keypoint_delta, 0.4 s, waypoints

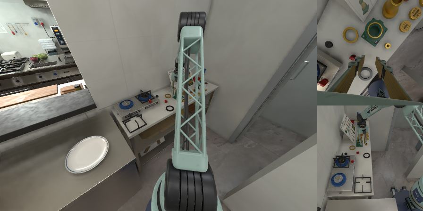R 192 633 1012, -1 100 -1, 91 1 -42, 46. Base. Camera 758, 0 62 78, 100 0 0

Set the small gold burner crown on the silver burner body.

R605552520497500488507499515 B500500500
